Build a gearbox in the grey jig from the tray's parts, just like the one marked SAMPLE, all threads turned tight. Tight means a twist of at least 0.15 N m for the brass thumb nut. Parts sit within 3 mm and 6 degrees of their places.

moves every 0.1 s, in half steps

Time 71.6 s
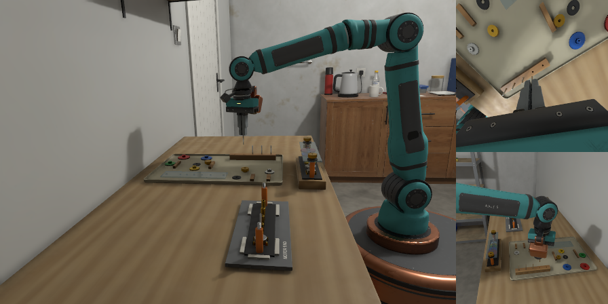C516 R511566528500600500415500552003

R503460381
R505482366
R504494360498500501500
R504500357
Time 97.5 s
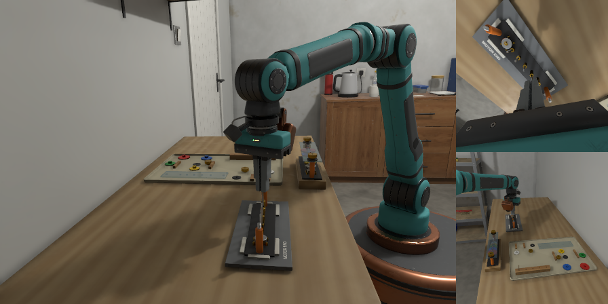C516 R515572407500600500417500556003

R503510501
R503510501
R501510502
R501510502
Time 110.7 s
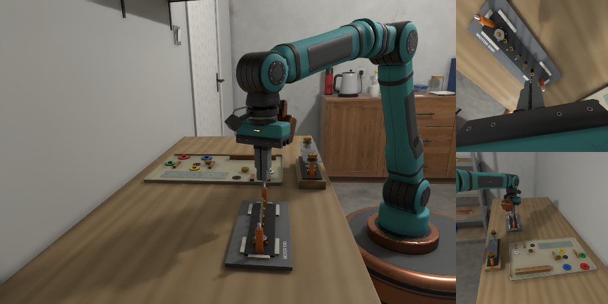C516 R516568414500600500419500559003

R502508503
R502510503
R501510502
R501510502
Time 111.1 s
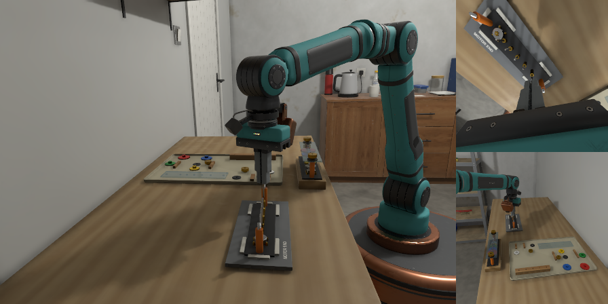C516 R516570414500600500419500559003

R501510502
R501512502
R501512502
R501512502
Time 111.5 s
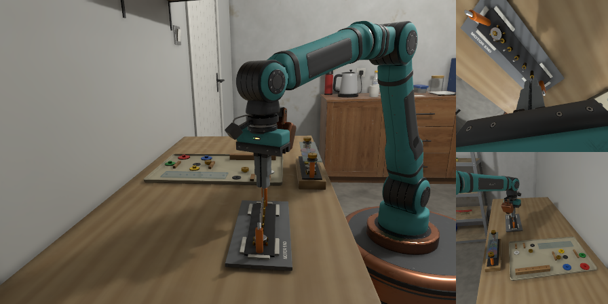C516 R516573414500600500419500559003

R502510503
R502510503
R502510503
R501512502
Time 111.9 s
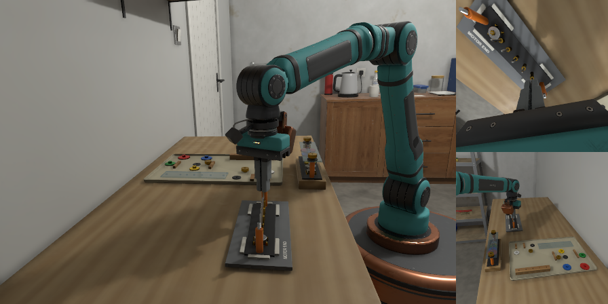C516 R516575414500600500419500559003

R501512502
R501510502
R501510502
R501510502
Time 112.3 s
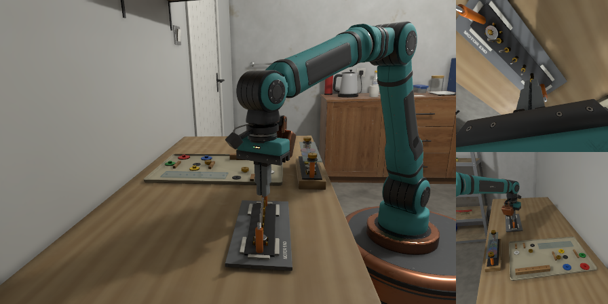C516 R516578414500600500419500559003

R501512502
R502510503
R502508503
hold
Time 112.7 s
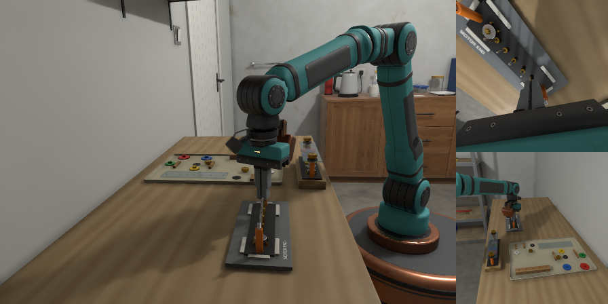C516 R516580414500600500419500559003

hold
hold
hold
R501496502500500500511
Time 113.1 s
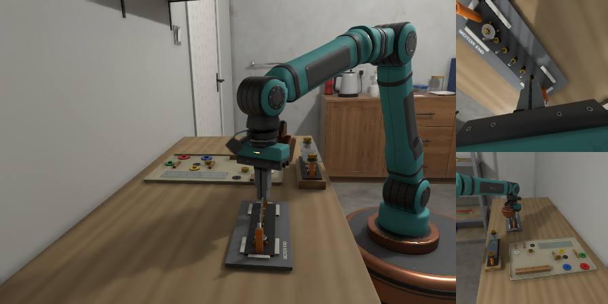C516 R516580414500600500419500559003

hold
R501494502
R501490502
R503478500
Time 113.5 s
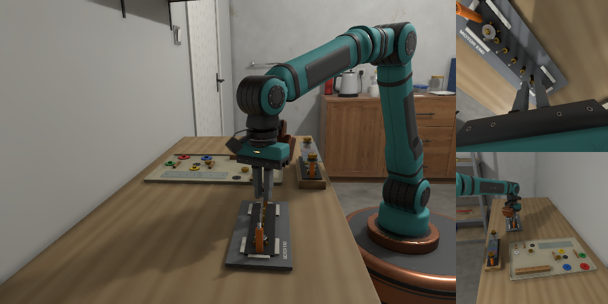C516 R516580414500600500419500559014

R503462508
R507454534500494500500
R512454568500490500500
R518468600500486500500
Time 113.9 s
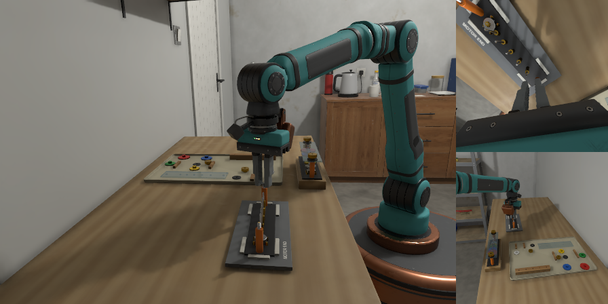C516 R517574418500600500417500556014

R523482618500482500500
R524494628500482500500
R525496628500480500500
R524498629501480502500
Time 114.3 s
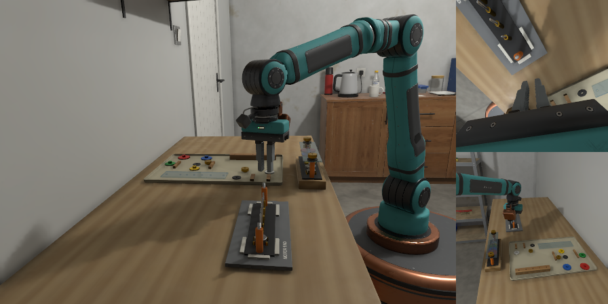C516 R521572441500600499411501546014

R525496630501480502500
R525496631503482501500
R525496630502482499500
R523498629502482499500
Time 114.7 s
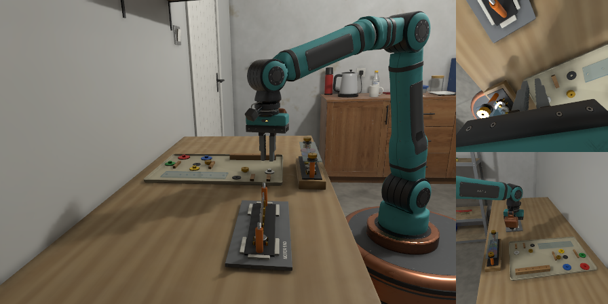C516 R525572461500600500407500537014

R523498629500480500500
R523498628500480500500
R523498619503482501500
R517508593502486501500
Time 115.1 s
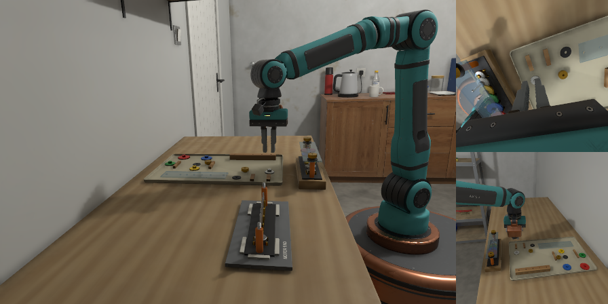C516 R529572484500600499403500525014

R513514563
R506514532502496500500
R503506514
hold
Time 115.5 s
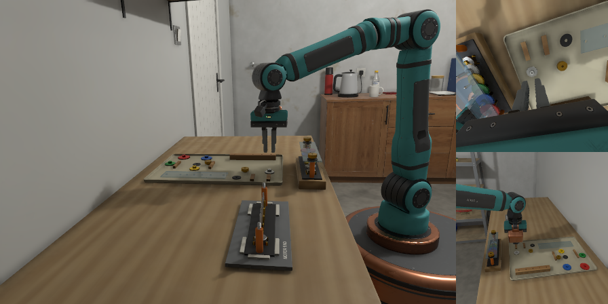C516 R530574490500600500402500522014

hold
hold
R500516500500500500505
R500536500
R500564502
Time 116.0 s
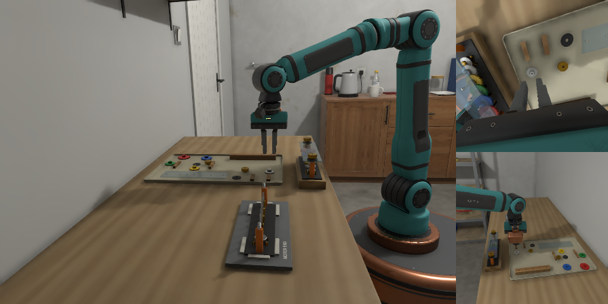C516 R530577490500600500402500522019

R502576502
R502570502
R502554500
R502528500
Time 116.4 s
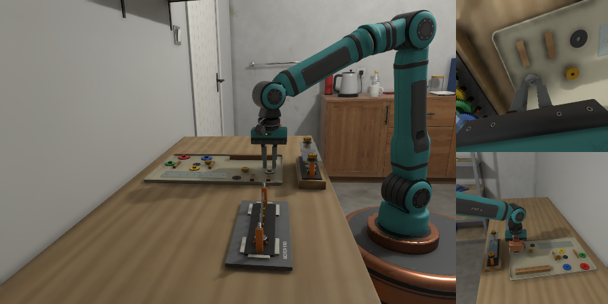C516 R530589490500600500402500522019

hold
hold
R500498502
hold
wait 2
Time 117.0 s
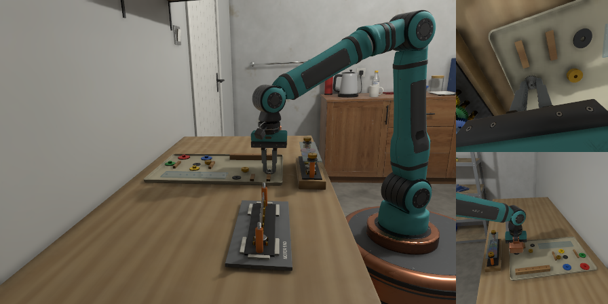C516 R530591490500600500402500522019

R502496500500500500481
R502494500
hold
R502492502
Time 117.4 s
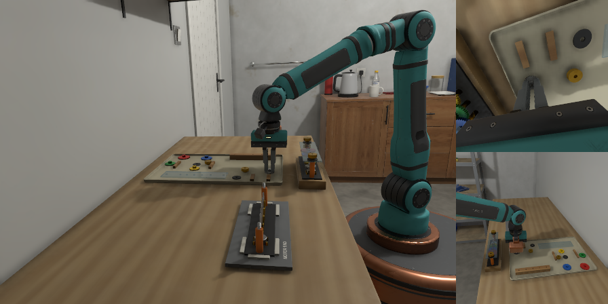C516 R530590490500600500402500522010

R502478502
R502456502
R502422500
R501398494
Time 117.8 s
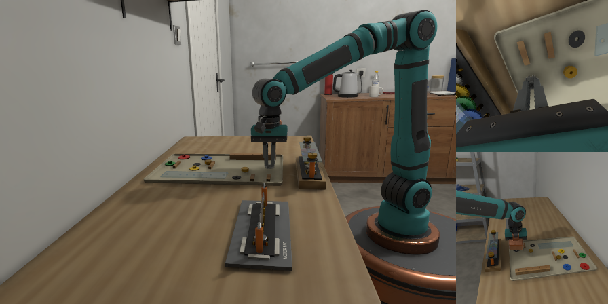C516 R530584490500600500402500522010

R494400466500504500500
R488420431500506500500
R484454397500508500500
R480480377498510500500
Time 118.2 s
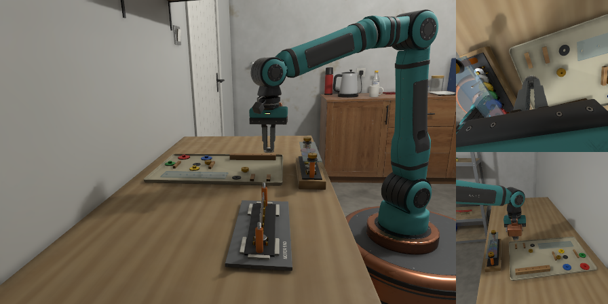C516 R528570481500600501403500525010

R480494369498512501500
R480498367498512501500
R479498366498512501500
R479500366498512501500
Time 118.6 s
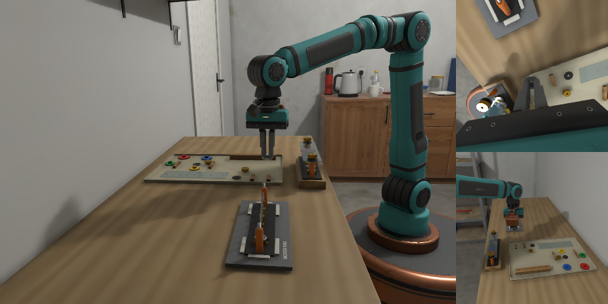C516 R524569458500600501405499532010

R479500368497512499500
R480500367497512499500
R480498367498512501500
R479498366498512501500
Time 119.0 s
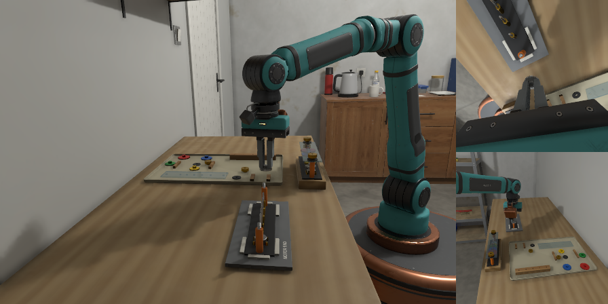C516 R520569435500600501408500539010

R479498368498512501500
R480498369498512501500
R479498369498512501500
R478498368500512500500
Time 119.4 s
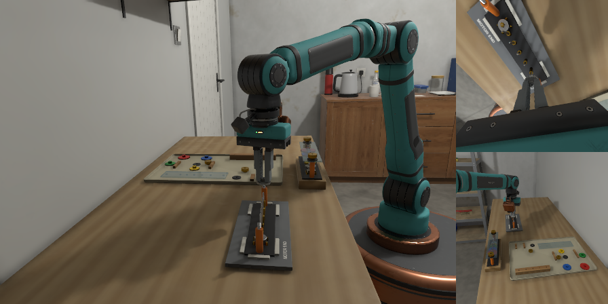C516 R517569412500600501411499545010

R480500371499512498500
R481502379497510499500
R487514411498508501500
R491524445
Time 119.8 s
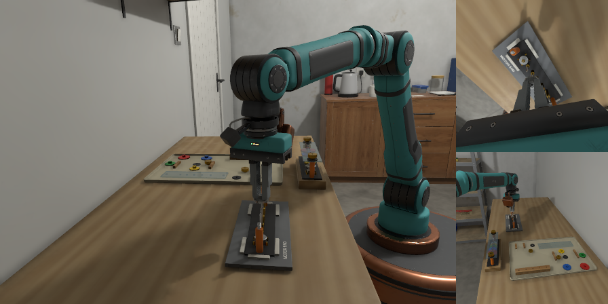C516 R513570391500600501414500551010

R498522478
hold
hold
hold
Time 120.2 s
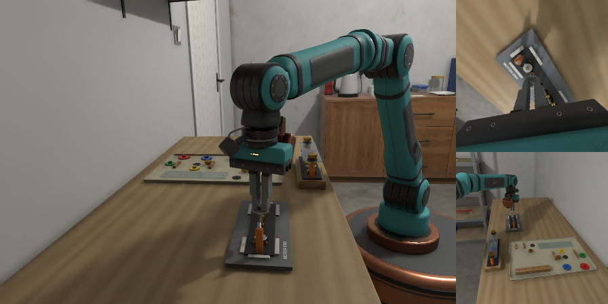C516 R513574388500600500414499551010

hold
R501500502
R502502503
R502506503
R502508503
